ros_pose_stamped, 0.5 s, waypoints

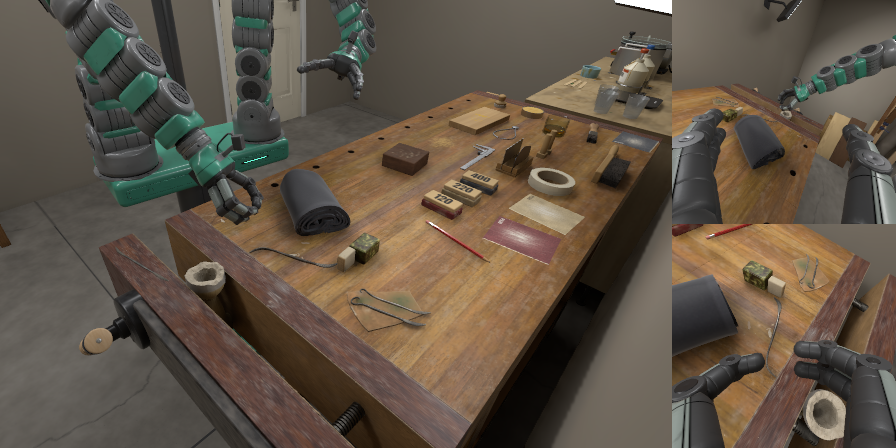R 665 -138 101, 59 35 -72, 66 -72 19, 28, tips 0 -28 130, 12 17 131, -12 17 131. L 457 202 246, 53 -84 -12, -81 -54 24, 126, tips 0 75 145, 12 -74 147, -12 -74 147. Camera 1226 -424 522, -61 53 -58, 63 77 4
right_pose: {position: {x: 0.6649, y: -0.1384, z: 0.1005}, orientation: {x: -0.852, y: -0.370, z: -0.368, w: 0.047}}
right_gripper: {position: 0.0281}
right_thumb: {thumb_x: 0.0000, thumb_y: -0.0277, thumb_z: 0.1295}
right_index: {index_x: 0.0115, index_y: 0.0175, index_z: 0.1308}
right_middle: {middle_x: -0.0115, middle_y: 0.0175, middle_z: 0.1308}
left_pose: {position: {x: 0.4573, y: 0.2024, z: 0.2461}, orientation: {x: 0.695, y: -0.282, z: 0.537, w: 0.387}}
left_gripper: {position: 0.1261}
left_thumb: {thumb_x: 0.0000, thumb_y: 0.0752, thumb_z: 0.1454}
left_index: {index_x: 0.0115, index_y: -0.0741, index_z: 0.1465}
left_middle: {middle_x: -0.0115, middle_y: -0.0741, middle_z: 0.1465}

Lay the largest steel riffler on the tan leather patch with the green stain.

right_pose: {position: {x: 0.7057, y: -0.0916, z: 0.0525}, orientation: {x: -0.853, y: -0.409, z: -0.326, w: -0.005}}
right_gripper: {position: 0.0153}
right_thumb: {thumb_x: 0.0000, thumb_y: -0.0168, thumb_z: 0.1297}
right_index: {index_x: 0.0115, index_y: 0.0154, index_z: 0.1307}
right_middle: {middle_x: -0.0115, middle_y: 0.0154, middle_z: 0.1307}
left_pose: {position: {x: 0.4572, y: 0.2026, z: 0.2461}, orientation: {x: 0.694, y: -0.282, z: 0.537, w: 0.388}}
